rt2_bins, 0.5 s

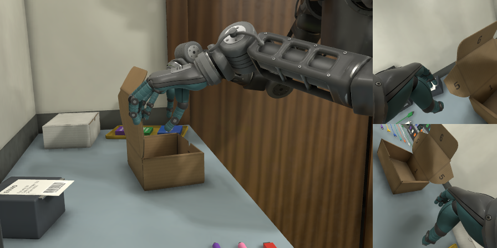R 538 -191 106, 22 -3 -98, 62 77 11, 87, tips 15 -4 125, 21 98 125, 4 99 125, -13 99 121. L 483 261 183, 38 -13 -92, -92 -12 -36, 47, tips 15 -16 124, 21 -78 125, 4 -78 125, -12 -79 122. Base. Camera 366 1053 349, 6 -97 -21, -100 -6 -2

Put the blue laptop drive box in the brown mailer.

0 122 76 119 136 144 58 24 128 128 128 128 128 128 128 128 128 128 128 128 128 128 128 128 128 128 130 128 128 128 128 128 128 128 128 128 128 128 128 128 128 128
